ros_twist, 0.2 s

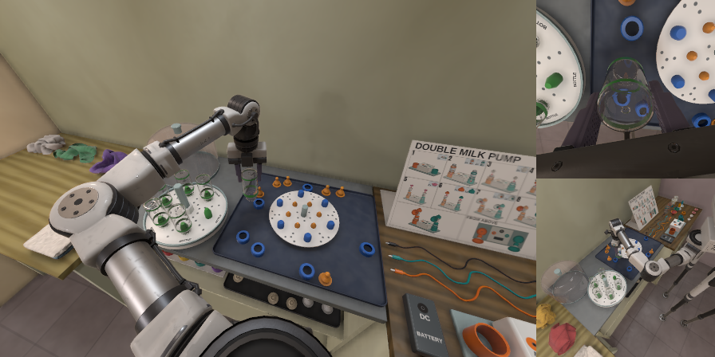R 742 45 202, 0 0 -100, 3 -100 0, 52. Base. Camera 254 -2 627, 75 -2 -66, -3 -100 0

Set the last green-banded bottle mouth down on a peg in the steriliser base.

twist: {linear: {x: -0.021, y: 0.233, z: -0.013}, angular: {x: 0.00, y: 0.00, z: 0.00}}
gripper: {position: 0.045}
cmd_vel: {linear: {x: 0.000, y: 0.000}, angular: {z: 0.00}}
